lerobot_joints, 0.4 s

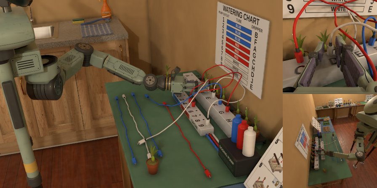R joints -57 93 109 105 47 -22 43, 909 -80 87, 84 -54 -6, -54 -84 0, 24. Torso joints 602. Base. Camera 134 -1215 720, 34 83 -44, 91 -41 -6
{"j1.pos": -56.7, "j2.pos": 92.5, "j3.pos": 109.5, "j4.pos": 105.1, "j5.pos": 46.8, "j6.pos": -22.1, "j7.pos": 42.7, "grip.pos": 20, "t1.pos": 601.9, "forward.pos": 0.0, "left.pos": 0.0, "turn_left.pos": 0.0}

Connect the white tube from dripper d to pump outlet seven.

{"j1.pos": -68.0, "j2.pos": 93.9, "j3.pos": 109.5, "j4.pos": 116.3, "j5.pos": 48.8, "j6.pos": -21.9, "j7.pos": 43.3, "grip.pos": 20, "t1.pos": 601.9, "forward.pos": 0.0, "left.pos": 0.0, "turn_left.pos": 0.0}
